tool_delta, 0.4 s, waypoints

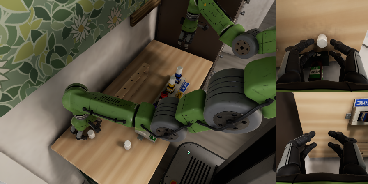R 272 624 845, 0 100 0, -52 0 -85, 34, tips 19 -25 147, 18 25 147, -18 25 146, -18 -25 146. L -201 732 372, -5 100 5, -67 0 -74, 42, tips 18 29 147, 18 -29 147, -18 -29 147, -18 29 146. Base. Camera 763, 1 78 62, 100 -2 0

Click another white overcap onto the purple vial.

R500500500500500500501t500500500i500500500m500500500r500500500 L500500503500500500493t500494500i500506500m500506500r500494500
